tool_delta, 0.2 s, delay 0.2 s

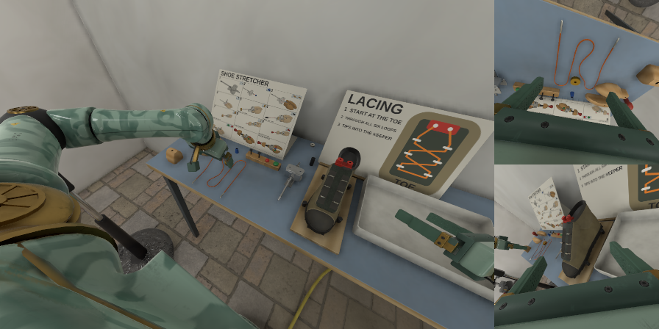R 376 368 192, -30 38 88, 91 38 14, 110. L -109 434 450, 8 92 39, -89 -11 44, 110. Base. Camera 573, 0 72 69, 100 0 0

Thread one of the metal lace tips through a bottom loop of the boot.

R500500500 L529474519504513501460 B500500500
